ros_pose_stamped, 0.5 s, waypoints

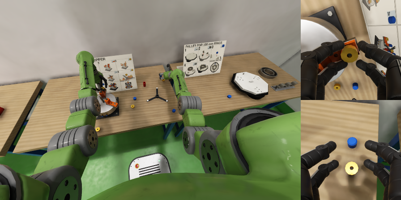R 798 -290 70, 76 14 -64, 17 -98 0, 45, tips 18 -31 146, 18 31 146, -18 31 146, -18 -30 146. L 686 244 134, 0 -1 -100, 93 -37 0, 20, tips 19 18 147, 18 -18 147, -18 -13 146, -18 17 147. Base. Camera 107 -15 733, 54 -11 -83, -21 -98 0
right_pose: {position: {x: 0.7976, y: -0.2904, z: 0.0701}, orientation: {x: -0.901, y: -0.078, z: -0.425, w: 0.038}}
right_gripper: {position: 0.0454}
right_thumb: {thumb_x: 0.0183, thumb_y: -0.0308, thumb_z: 0.1465}
right_index: {index_x: 0.0184, index_y: 0.0306, index_z: 0.1464}
right_middle: {middle_x: -0.0184, middle_y: 0.0306, middle_z: 0.1462}
right_ring: {ring_x: -0.0184, ring_y: -0.0304, ring_z: 0.1462}
left_pose: {position: {x: 0.6863, y: 0.2439, z: 0.1342}, orientation: {x: 0.828, y: 0.560, z: -0.001, w: 0.002}}
left_gripper: {position: 0.0203}
left_thumb: {thumb_x: 0.0187, thumb_y: 0.0180, thumb_z: 0.1469}
left_index: {index_x: 0.0184, index_y: -0.0184, index_z: 0.1469}
left_middle: {middle_x: -0.0184, middle_y: -0.0130, middle_z: 0.1457}
left_ring: {ring_x: -0.0184, ring_y: 0.0175, ring_z: 0.1466}
base: {forward: 0.0000, left: 0.0000, turn_left: 0.000}

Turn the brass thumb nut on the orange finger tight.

right_pose: {position: {x: 0.7971, y: -0.2901, z: 0.0708}, orientation: {x: -0.901, y: -0.078, z: -0.426, w: 0.038}}
right_thumb: {thumb_x: 0.0183, thumb_y: -0.0309, thumb_z: 0.1465}
right_index: {index_x: 0.0184, index_y: 0.0308, index_z: 0.1464}
right_middle: {middle_x: -0.0184, middle_y: 0.0308, middle_z: 0.1462}
right_ring: {ring_x: -0.0184, ring_y: -0.0305, ring_z: 0.1461}
left_pose: {position: {x: 0.6847, y: 0.2449, z: 0.1385}, orientation: {x: 0.717, y: 0.697, z: -0.001, w: 0.002}}
left_gripper: {position: 0.0196}
left_thumb: {thumb_x: 0.0188, thumb_y: 0.0174, thumb_z: 0.1467}
left_index: {index_x: 0.0184, index_y: -0.0176, index_z: 0.1466}
left_middle: {middle_x: -0.0184, middle_y: -0.0246, middle_z: 0.1478}
left_ring: {ring_x: -0.0184, ring_y: 0.0184, ring_z: 0.1465}
base: {forward: -0.0002, left: -0.0001, turn_left: 0.000}
